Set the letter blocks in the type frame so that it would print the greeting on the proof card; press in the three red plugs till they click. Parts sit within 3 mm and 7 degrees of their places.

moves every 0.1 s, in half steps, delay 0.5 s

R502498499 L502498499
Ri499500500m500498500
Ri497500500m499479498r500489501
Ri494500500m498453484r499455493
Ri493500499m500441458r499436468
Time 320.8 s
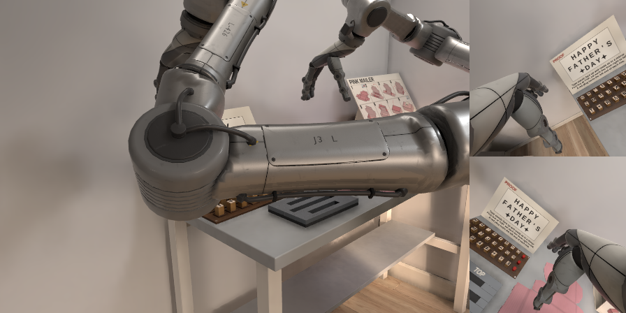C515 R559526503500600500432500573104t509490633i525612635m507613635r489613631e646495533 L478520436500600500568500427104t509510633i525388635m506387635r489387631e486526349

Rm501457454r500445443
Rm502481466r501474448
Rr501494475
Rm500499493r501499493
Rm500500495r501501497
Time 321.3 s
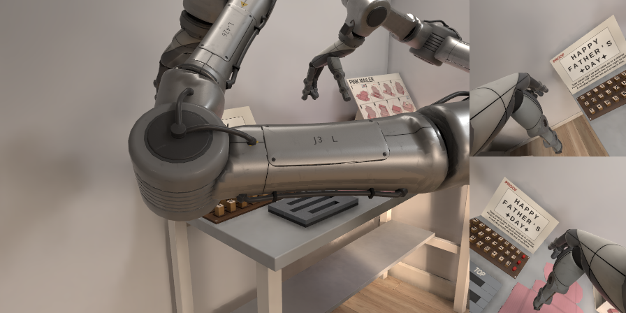C515 R559526503500600500432500573089t509490633i520612635m505578627r488583630e645495533 L478520436500600500568500427104t509510633i525388635m506387635r489387631e486526349

Rt500504501i499492502
R501498498t501507501i499489502r500501498
R497498497t502510500i500487501
Rt502511500i500489500
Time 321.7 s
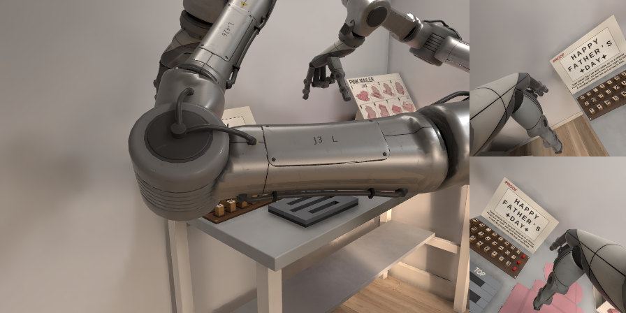C515 R559526503500600500432500573073t509490633i517612634m507547585r489542574e645495533 L478520436500600500568500427104t509510633i525388635m506387635r489387631e486526349

Rt502510500i500490500
Rt502509500i500490500
Rt502510500i500489500
Rt502511500i500489500
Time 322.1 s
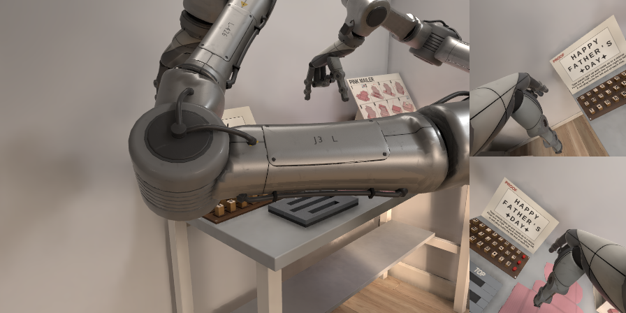C515 R559526502500600500432500573064t510495634i516603636m507547581r489544571e645495533 L478520436500600500568500427104t509510633i525388635m506387635r489387631e486526349

Rt502511500i500489500
R504498499t502510500i500489500
Rt501508500i500489500
R504498499t501507500i500494499
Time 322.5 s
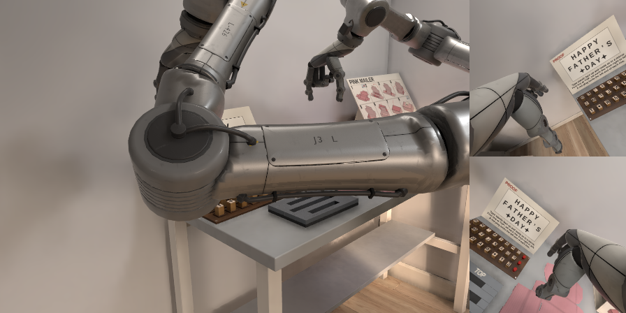C515 R558526502500600500432500573047t511506634i516592636m507547581r489543571e644495533 L477520436500600500568500427104t509510633i525388635m506387635r489387631e486526349

Rt501508500i500494499
Ri500499500
Rt500505499i501491499m500500499r500500499
Rt500499500i499500500m500501500r501500500 B500501500
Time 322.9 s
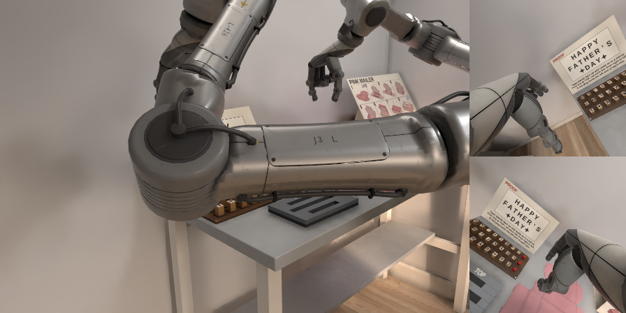C515 R558526502500600500432500573025t514520634i516577636m507547580r489543571e645495533 L477520436500600500568500427104t509510633i525388635m506387635r489387631e486526349

Rt500502500i499499500m500501500r500500501 B497506500
Rt500503500i500498500m500501500r500500501 B491515500
Rt501514497i502486496m500500497r500500497 B485525500
Rt500501500i500501500m500499500r500500499 B480534500
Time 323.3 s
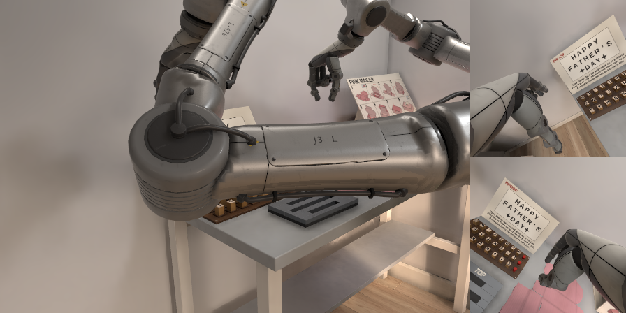C515 R558526502500600500432500573014t515529634i517571635m507547580r489543571e645495533 L478520436500600500568500427104t509510633i525388635m506387635r489387631e486526349

Rt500499501 L500498492 B476542500
Rr500500502 B472549500
B469554500
B467557500
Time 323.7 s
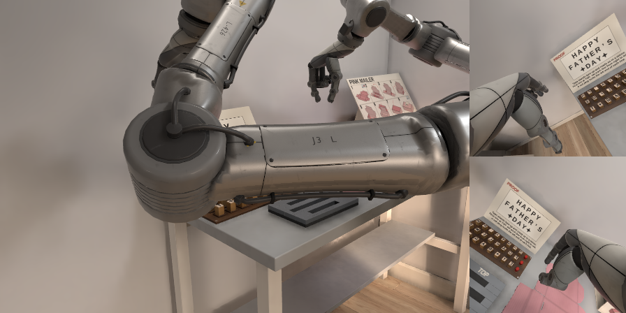C515 R557526499500600499432501573010t515531634i517567635m507548580r489543572e644495530 L477520433500600499568499427104t509510633i525388635m506387635r489387631e485525346

B466559499
B466558500
B467556500
B470552500
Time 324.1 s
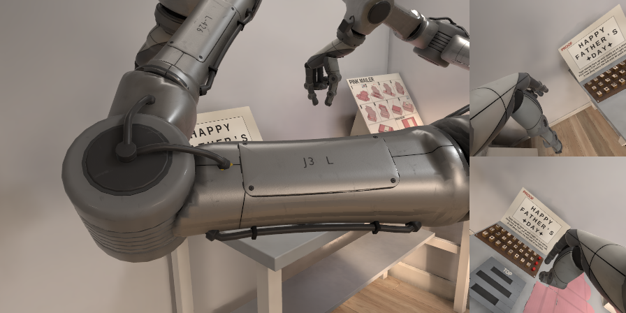C515 R551526477500600500432500573009t516532634i517568635m507547580r489543571e638495511 L470520411500600500568500427104t509510633i525388635m506387635r489387631e479525327

B474546500
B478539500
B482530500
B488520500
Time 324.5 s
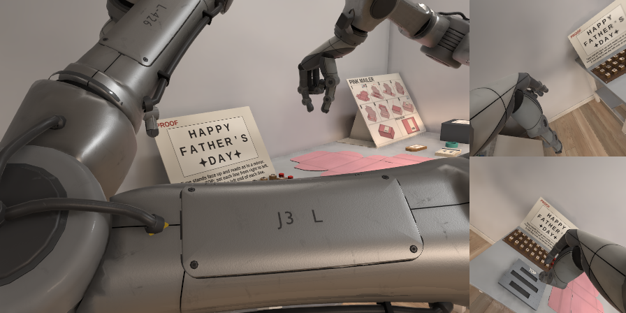C515 R542526449500600500432500573009t516532634i517569635m507547580r489543571e630495484 L462520384500600500568500427104t509510633i525388635m506387635r489387631e471525300

B494510500
hold
hold
hold
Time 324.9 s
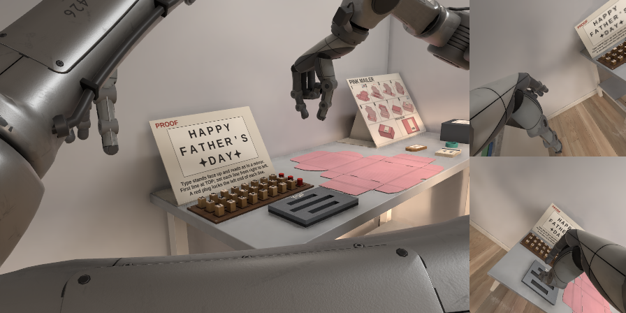C515 R536526429500600500432500573009t516532634i517569635m507547580r489543571e623495462 L455520363500600500568500427104t509510633i525388635m506387635r489387631e464525279

hold
hold
R498500501
R483508508496500499500
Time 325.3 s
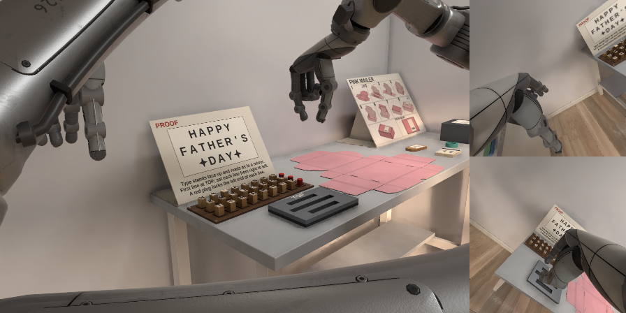C515 R535526425500600500432500573009t516532634i517569635m507547580r489543571e622495456 L455520360500600500568500427104t509510633i525388635m506387635r489387631e462525273

R459520514492500498500e476510498
R432534524490500499500e463510492
R410548537488500499500e449516489
R394564549490502499500e439526486
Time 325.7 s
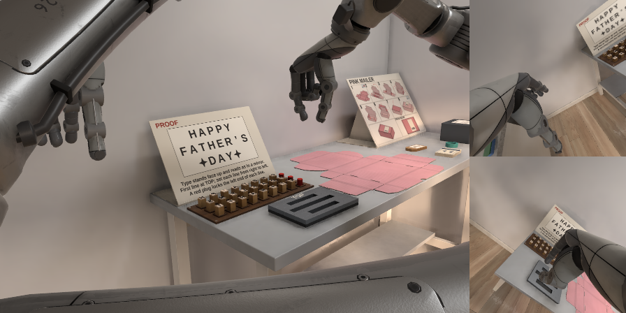C515 R535526425500600500432500573009t516532634i517569635m507547580r489543571e622495456 L454520359500600500568500427104t509510633i525388635m506387635r489387631e462525272

R386578564491504502500e432530482
R390588575497504503500e431528478
R399590585503506505500e434532477
R415586589509506506500e438532476
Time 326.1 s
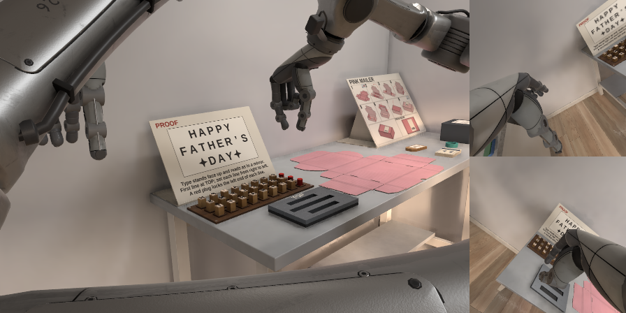C515 R524531429502600494432506573009t516532634i517569635m507547580r489543571e617497455 L455520360500600500568500427104t509510633i525388635m506387635r489387631e462525272

R432578588513506505500e442532475
R448564580515504506500e455524476
R465546565515504506500e464520480
R480528544511502505500e479514486
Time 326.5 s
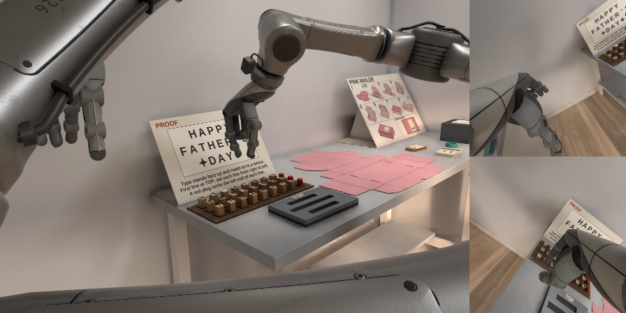C515 R500548442504599489433511574009t516532634i517569635m507547580r489543572e603501451 L454520360500600500568500427104t509510633i525388635m506387635r489387631e462526272

R492512523
R500502508503500503500
hold
R504498501 L504498501
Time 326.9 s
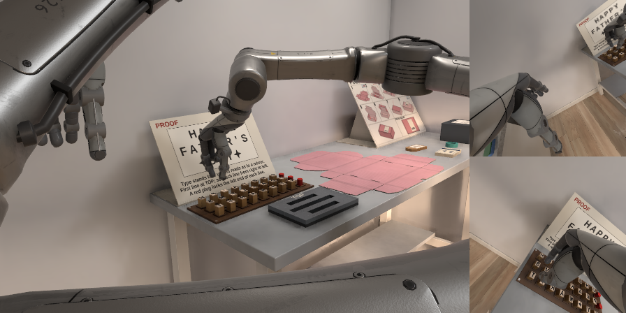C515 R486564460502600496436504576009t516532634i517569635m507547580r489543572e591507446 L454520360500600500568500427104t509510633i525388635m506387635r489387631e462525272

hold
hold
hold
hold
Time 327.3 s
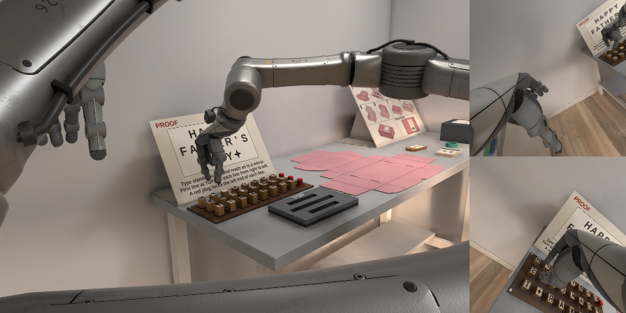C515 R484566465500600499436501577009t516532634i517569635m507547580r489543572e588508444 L455520359500600500568500427104t509510633i525388635m506387635r489387631e462525272

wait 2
R478530521
R456558540
R461564538500502500500
R480546522502502501500
R496530509
R503520503t501502500i500499500
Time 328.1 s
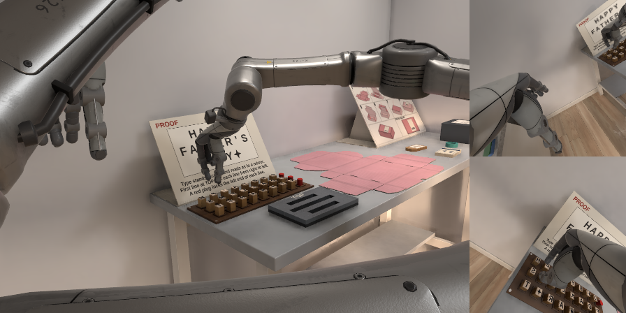C515 R484567465500600500436500577009t516532634i517569635m507547580r489543572e588508444 L455520360500600500568500427104t509510633i525388635m506387635r489387631e462525272

R504514501t501506500i500496500
R502508501
R502502499t501505500i500496500
Rt500501500i500499500
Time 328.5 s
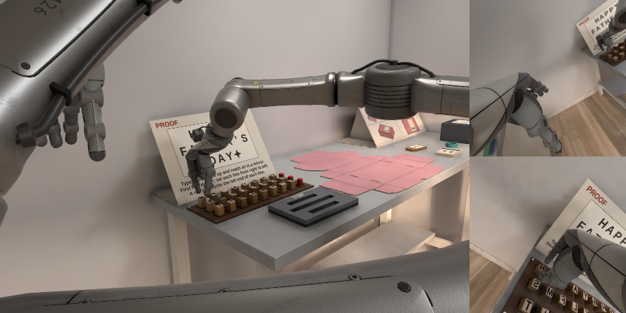C515 R476578472501600499437501577009t516532634i517569635m507547580r489543572e579518438 L454521360500600500568500427104t509510633i525388635m506387635r489387631e462526273

Rt500508497i501492497m500500499r500500498
R504496499t502516494i503484494m500500496r500500497
R504482499t502521492i504480492r500500497
R504464499t502520493m500500496r500500497
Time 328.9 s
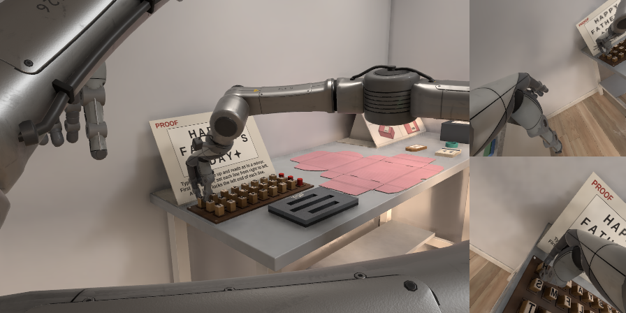C515 R476582472501600500437501577004t516536634i517566635m507547580r489543572e578520438 L455520360500600500568500427104t509510633i525388635m506387635r489387631e462525272

R513452499t502519493m500500497r500500497
R527452501t502519493m500500497r500500497
R561462503500502500500t502519493m500500497r500500497
R598476503t502519493m500500497r500501497
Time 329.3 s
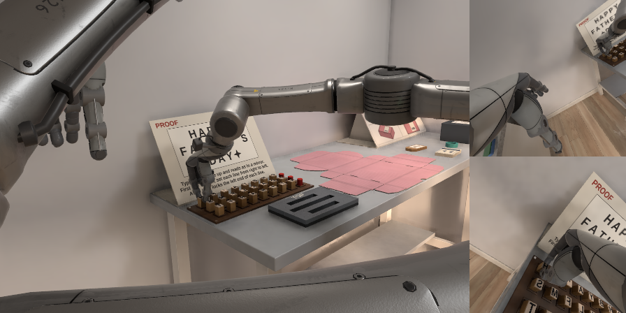C515 R476581472501600500437500577002t516538634i517565635m507547578r489543569e578520438 L455520360500600500568500427104t509510633i525388635m506387635r489387631e462525272

R619486504t502519493m500500497r500501497
R621494504498502499500t502519493m500500497r500501497
R617498503t502519493m500500497
R617500503t502519493m500501498r500501498
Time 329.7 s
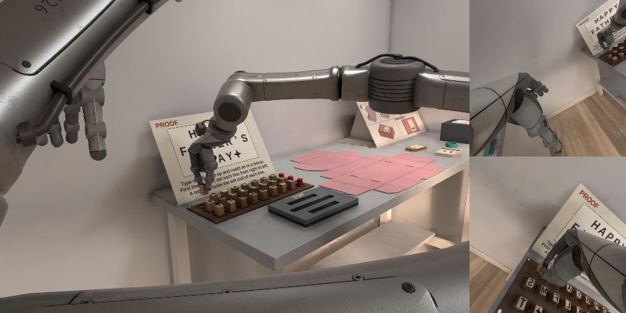C515 R479572472500600500437500577001t517538634i519565635m507547574r490544566e581515440 L454520360500600500568500427104t509510633i525388635m506387635r489387631e462525272

R619500504t502519493m500501498
R619500504497502497500
R619500504t503519493m500501499r499501499
R615502503499502498500
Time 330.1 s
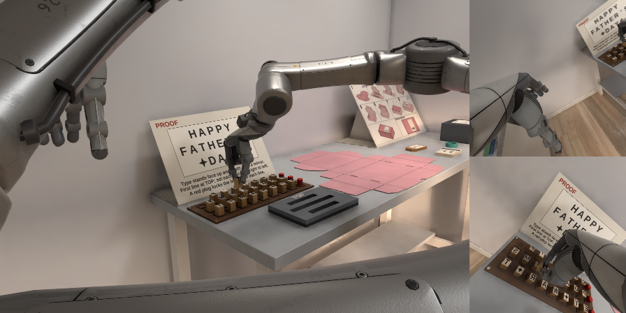C515 R503570473499600501438498578001t517538634i519565635m507547570r489545562e604507453 L455520360500600500568500427104t509510633i525388635m506387635r489387631e462526272

R597510502
R574518503499502498500
R543530503
R518536501
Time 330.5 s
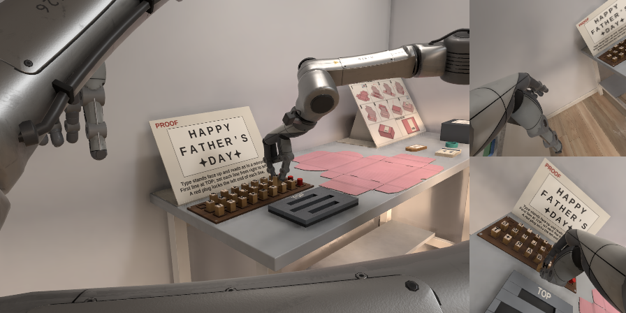C515 R527570474499600501439499579002t517538634i519565635m507548568r489546560e627504459 L455520360500600500568500427104t509510633i525388635m506387635r489387631e462526272

R504526499
hold
hold
hold
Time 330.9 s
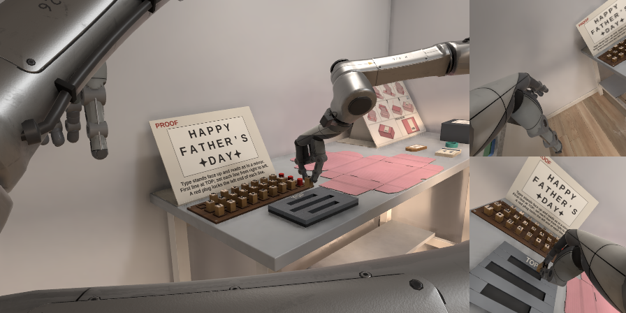C515 R545573474500600501440499580002t517539634i519565635m507549567r488546560e645503460 L455520360500600500568500427104t509510633i525388635m506387635r489387631e462526272

hold
hold
hold
hold
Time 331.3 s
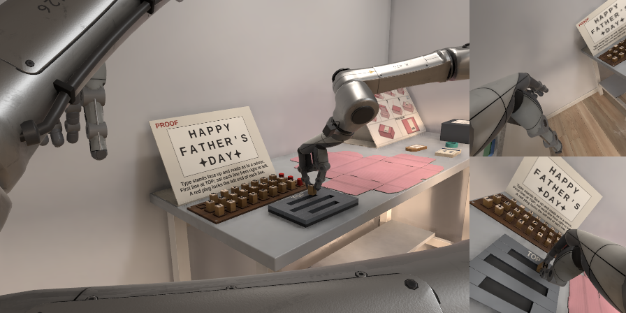C515 R546577475500600500440500580002t517539634i519565635m507549567r488546560e647505461 L455520360500600500568500427104t509510633i525388635m506387635r489387631e462526273

R501498498
hold
R501498498
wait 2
R502498499498502499500
R501500502495508495500
R503504505492512490500
R501506504495508495500
R502506501504504501500t505519493
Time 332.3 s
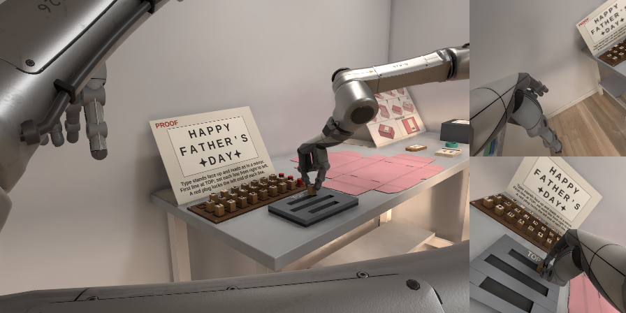C515 R546577474500600500440500580002t517539634i519565635m507549567r488546560e646505461 L455520360500600500568500427104t509510633i525388635m506387635r489387631e462526272

R505506497509502506500t505519493
R507506498509500506500t505519493
R507508498507500504500t505519493
R506508500503500503500t504514495i501485495
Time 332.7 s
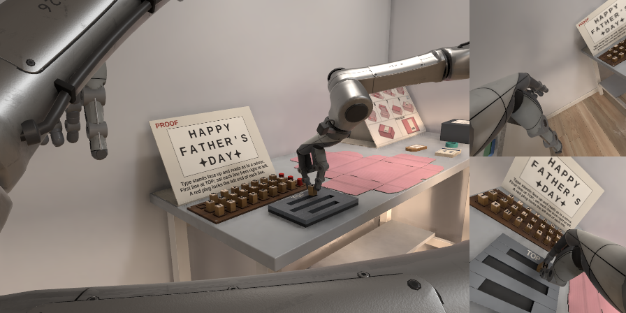C515 R546578475505600496444506583002t517539634i519565635m507549567r488546560e644505461 L455520360500600500568500427104t509510633i525388635m506387635r489387631e462526272

R505504497t501505499i500495499
Rt500499500i500501500
hold
Rt500499500
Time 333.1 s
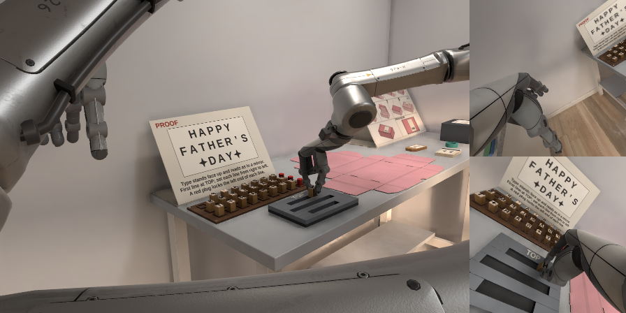C515 R547580475501600501445500583002t517539634i519565635m507549567r488546560e645505461 L455520360500600500568500427104t509510633i525388635m506387635r489387631e462526272

Rt500499500i500500499
Rt499497500i500502500
Rt499496500i500504500
R502490499
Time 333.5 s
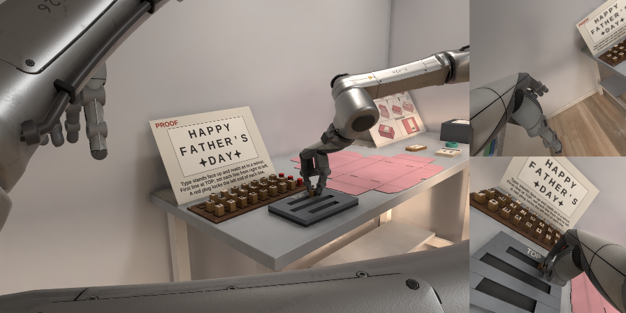C515 R547581475500600502445498583004t516538634i518567636m507549567r488546560e645506461 L455520360500600500568500427104t509510633i525388635m506387635r489387631e462526272

R502474499t499497500i499502500m500499505r500498504
R491464502500498500500t500499500i498501500m500498513r501497512
R469468507500496500500t500505499i499497499m500499511r501498510
R445478513500496500500t500500501i499501500m500500508r500499507
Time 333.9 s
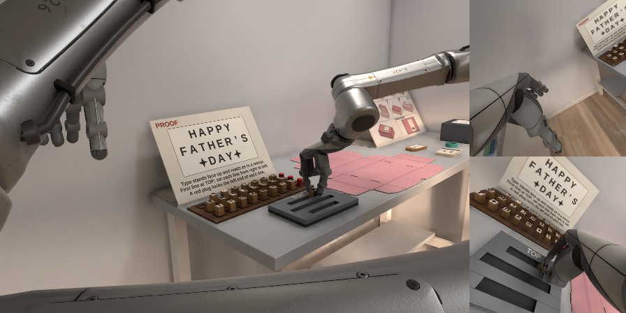C515 R547581475500600502445498584007t516535634i518568635m507549567r488546560e645506461 L455520360500600500568500427104t509510633i525388635m506387635r489387631e462526272

R427488518500496500500t500499500r500500502
R416494522500496500500t500503499i500496499m499500500r499500500
R413498523499494502500t500499500i499500500m499500500r500500501
R413498523499494502500i500501500
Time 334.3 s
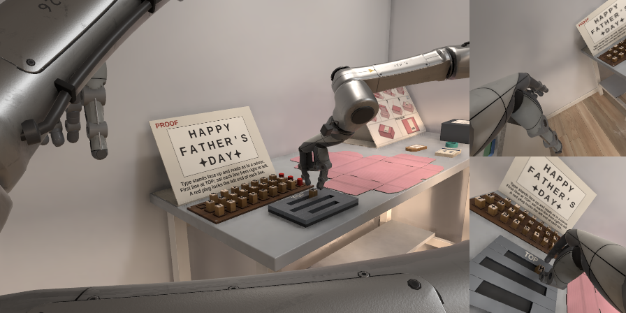C515 R546576475500600502444498583010t516532634i517571635m507547576r489543567e646504461 L455520360500600500568500427104t509510633i525388635m506387635r489387631e462526272

R415498524499496502500t500503500i500498500m500500499r501500499
R413500523501496502500t501509497i501492498m501500497r500500497
R413506523501494502500t501512496i501489497
R422510521t499495501i499502501m500500502r500500501
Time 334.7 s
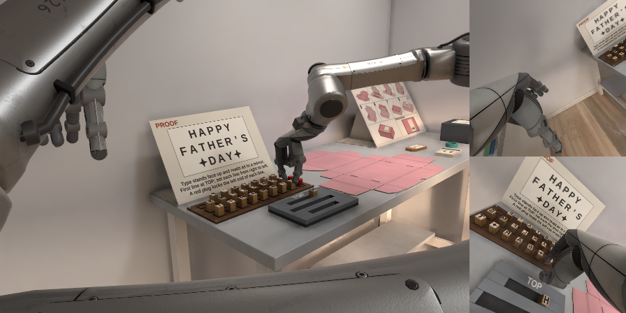C515 R530574480501600501442500581007t516535634i517569635m507547580r489543571e633506460 L455520360500600500568500427104t509510633i525388635m506387635r489387631e462526273

R436514516499496502500m500500502
R456512511501496502500m499500502
R476508506m500500501
R491502504
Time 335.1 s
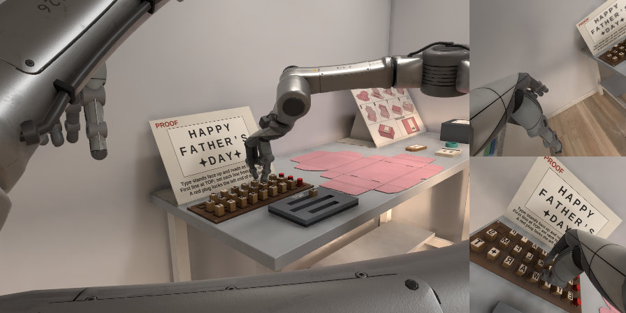C515 R511574485501600500438501579001t517539633i517566634m507547578r489543569e615510458 L455520360500600500568500427104t509510633i525388635m506387635r489387631e462526272

hold
hold
hold
hold
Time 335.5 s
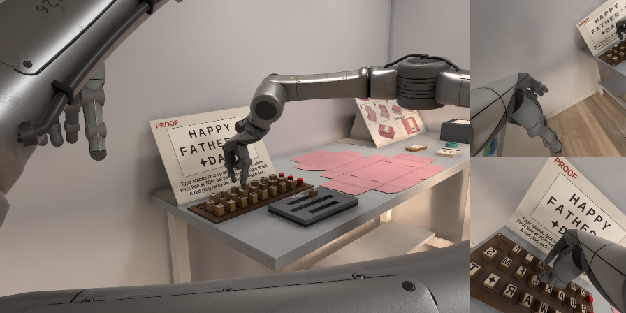C515 R498577488501600499436501577009t516533634i516569635m507547579r489543571e601516453 L454520360500600500568500427104t509510633i525388635m506387635r489387631e462526272

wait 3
R504498499
hold
hold
R504498501
hold
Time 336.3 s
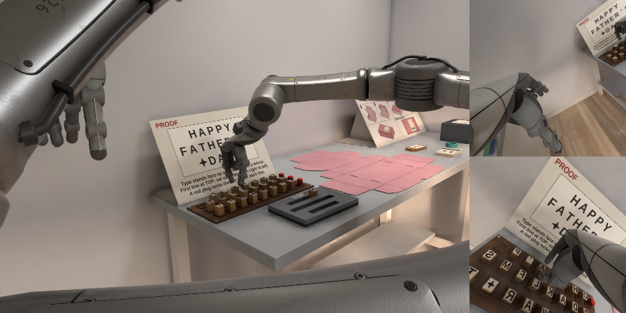C515 R497577488500600500436500577010t515532634i516569635m507547580r489543571e599516452 L455520360500600500568500427104t509510633i525388635m506387635r489387631e462526272

hold
R499506502
R497514505
R499518504
R502518501499500502500t500503500i500499500
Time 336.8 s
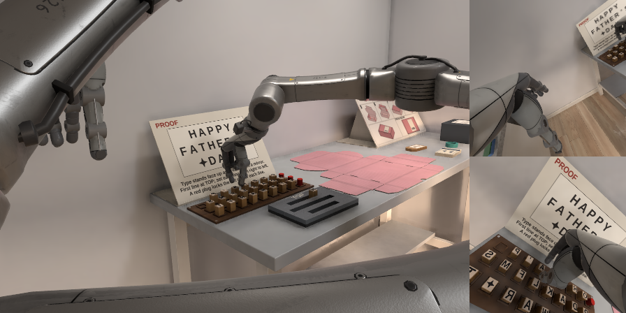C515 R498577488500600500436500577010t515532634i516569635m507547580r489543571e600516452 L455520360500600500568500427104t509510633i525388635m506387635r489387631e462526272

R502514499t501506500i501495500
R502508499
Rt501505500i501495500
Rt500503499i500497499
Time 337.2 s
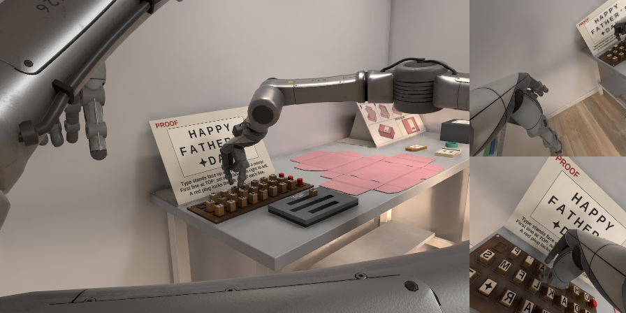C515 R497579489500600500436500577010t515532634i516569635m507547580r489543571e599517452 L455520360500600500568500427104t509510633i525388635m506387635r489387631e462526272

Rt501511496i501489496m500500498r500500498
R504496501t502519493i503482493m500500496r500500497
R504482501t502521492i503480492r500500497
R504464499t502521492m500500497r500500497
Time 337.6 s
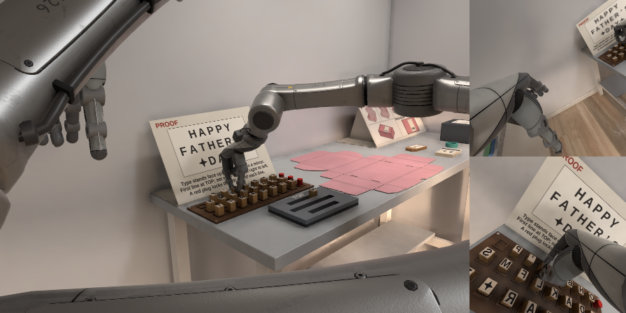C515 R497582489500600500436500577004t516536635i517566636m507547580r489543571e598519452 L455520360500600500568500427104t509510633i525388635m506387635r489387631e462526272

R512454495500502500500t502520493m500500497r500500497
R523452491t502520493m500500497r500500497
R550462482t502520493m500500497r500500497
R575474472t502520493m500500497r500501497
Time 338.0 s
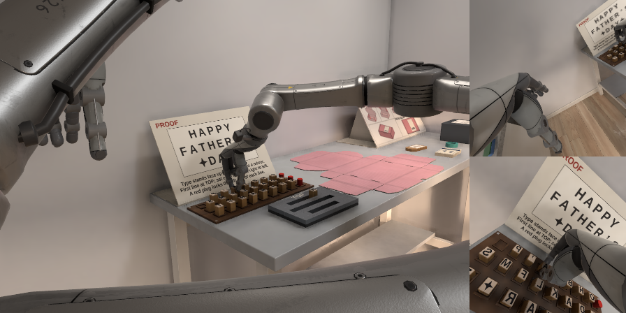C515 R497582489500600500436500577002t516538634i517565635m507547578r489543569e598519452 L455520360500600500568500427104t509510633i525388635m506387635r489387631e462526272

R591488468498502499500t502520493m500500497r500501497
R593494468t502520493m500500497
R591498468t502520493m500500497r500501498
R591500468499502498500t501520493m500501497
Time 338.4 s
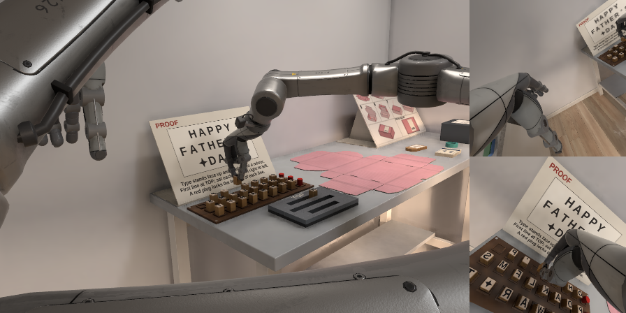C515 R500572488499600500437500578001t517538634i517565635m507547574r489543565e601514453 L454520360500600500568500427104t509510633i525388635m506387635r489387631e462526272

R590502465t501520493r500501499e575478507
R587502467t501520492r500502499e571482504
R578508471t501520492
R564516477497502497500t501520492
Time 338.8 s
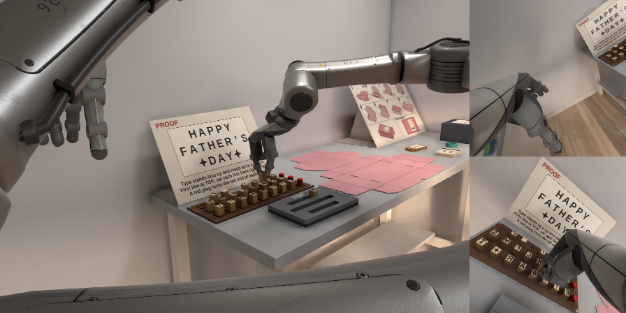C515 R518570482499600500438499578001t517538634i517565635m507547571r489544562e619508458 L455520360500600500568500427104t509510633i525388635m506387635r489387631e462526272

R539530485t501520493
R516536494t501519493
R505526497t501519493
R502508499500500500500t501520493
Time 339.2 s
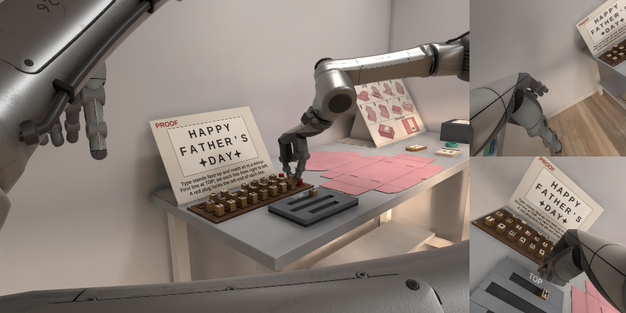C515 R536571475499600501438499579002t517538634i517565635m507548568r489546560e637503460 L455520360500600500568500427104t509510633i525388635m506387635r489387631e462526272

Rt501520493
Rt501520493
Rt501520493
Rt501520492
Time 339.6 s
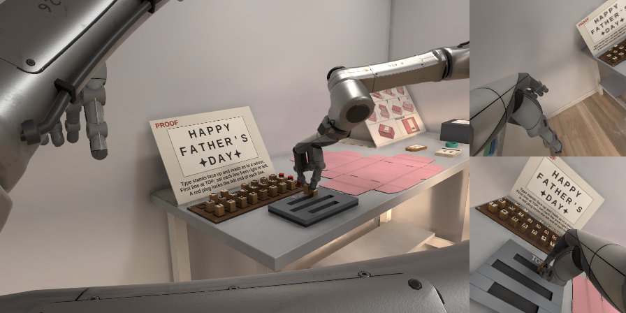C515 R543577472500600499439501579002t517538634i517565635m507548568r489547560e643505461 L455520360500600500568500427104t509510633i525388635m506387635r489387631e462526272

Rt501520492
Rt501520492
Rt501519493i504480492
Rt501519493
Rt501519493
R500498500t501519493
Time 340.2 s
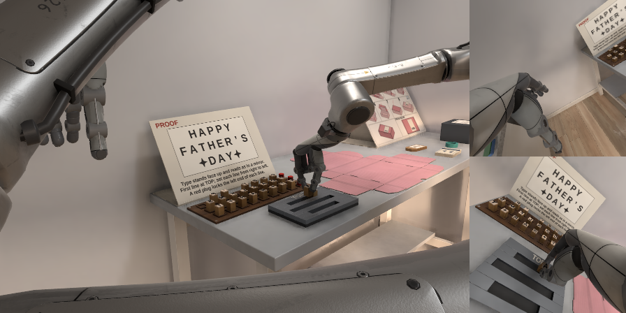C515 R543577472500600500439500579002t517538634i517565635m507548568r489547560e643505461 L455520360500600500568500427104t509510633i525388635m506387635r489387631e462526272

Rt501519493
R501498498t501519493
Rt501519493
Rt501519493
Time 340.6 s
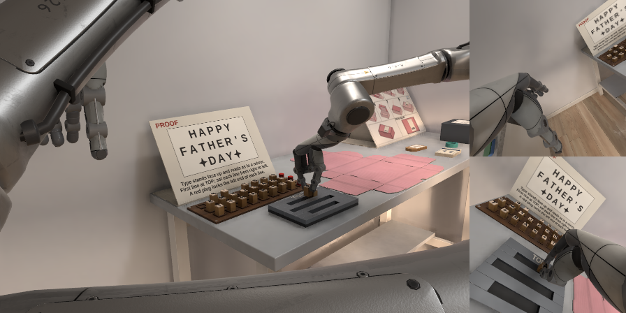C515 R543577472500600500439500579002t517538634i518565635m507548568r489547560e643505461 L455520360500600500568500427104t509510633i525388635m506387635r489387631e462526272

R502500501497504497500t501519493
R503504503492510492500t501519493
R503506505494510492500t502519493
R501506502500506500500t502519493
R502506499505502505500t502519493
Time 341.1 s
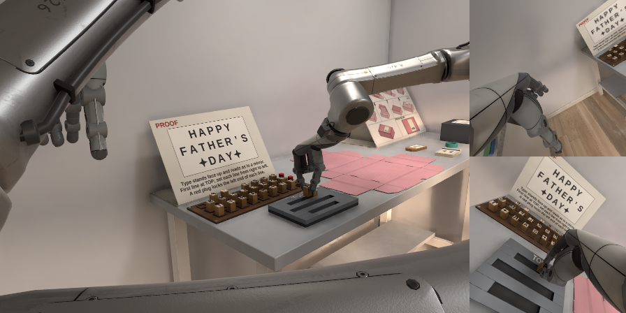C515 R543577472500600500439500579002t517538634i519565635m507548568r489547560e643505461 L455520360500600500568500427104t509510633i525388635m506387635r489387631e462526272

R505508497509500506500t502519493
R507508498509500506500t502519493
R506508500t502520493
R504506499t501510497i501490497
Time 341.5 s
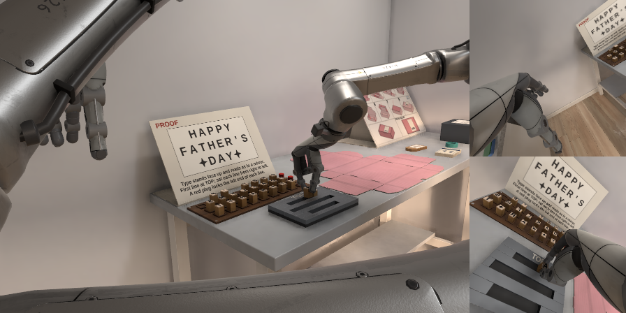C515 R543579473504600496444506582002t517538634i519565635m507548568r489547560e641506461 L455520360500600500568500427104t509510633i525388635m506387635r489387631e462526272

R505502497502500501500t500499500i500499500
Ri500501500
hold
Rt500499500i500500499
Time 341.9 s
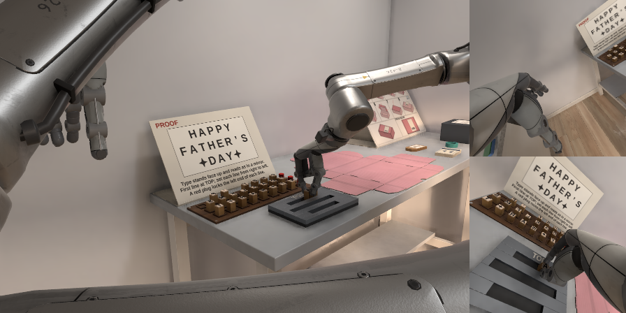C515 R543580473500600501444499583002t517538634i519565635m507548568r489547560e642506461 L455520360500600500568500427104t509510633i525388635m506387635r489387631e462526272

Ri500501500
Rt499495500i500504500m500500501
R502496499t499494500i499506500m500499506r500498505
R502482499i498504500
